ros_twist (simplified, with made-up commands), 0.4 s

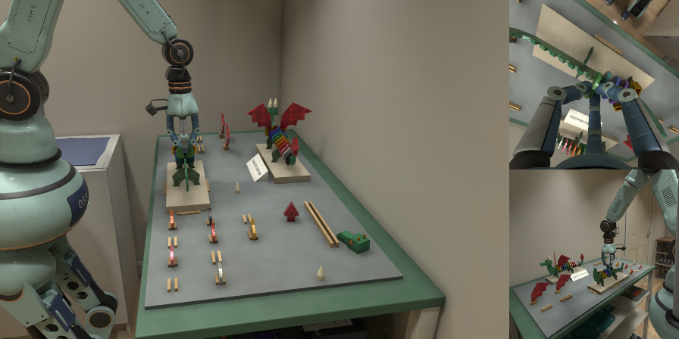R 377 32 135, 2 -6 -100, -9 99 -6, 2, tips 0 -12 147, 6 5 146, -6 5 145. Base. Camera 449 -1037 514, 11 91 -39, 99 -11 1

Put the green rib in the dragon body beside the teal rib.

twist: {linear: {x: -0.001, y: -0.001, z: -0.037}, angular: {x: 0.00, y: 0.00, z: 0.00}}
gripper: {position: 0.000}
thumb: {thumb_x: 0.000, thumb_y: 0.000, thumb_z: 0.000}
index: {index_x: 0.000, index_y: 0.000, index_z: 0.000}
middle: {middle_x: 0.000, middle_y: 0.000, middle_z: 0.000}
cmd_vel: {linear: {x: 0.000, y: 0.000}, angular: {z: 0.000}}
